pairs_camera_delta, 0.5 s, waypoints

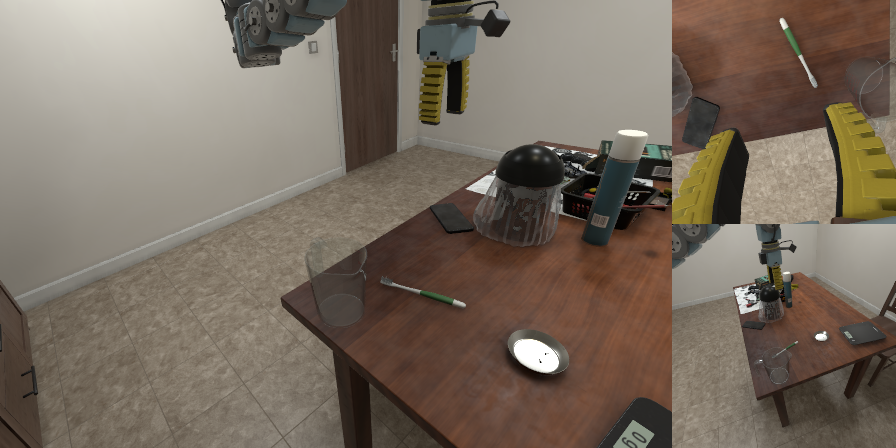R 181 -184 578, 9 86 51, -71 41 -57, 61. Camera 522, -8 -86 -50

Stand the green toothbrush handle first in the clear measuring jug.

position x=-39 y=+171 z=+100 rotation rx=-1.5 ry=-7.4 rz=-5.3 grip=-1
